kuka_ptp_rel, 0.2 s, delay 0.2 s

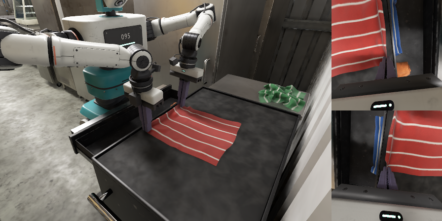R joints 109 45 -110 113 -75 75 -26, 403 -163 984, -5 10 -99, 100 -1 -5, 3. L joints 108 26 -108 106 -73 71 -16, 404 56 984, -5 -10 -99, -100 0 5, 3. Torso joints 402. Base. Camera 780 -538 1382, -52 67 -53, 79 61 0

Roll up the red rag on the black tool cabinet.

R: GRIP(5.5)
L: GRIP(5.6)
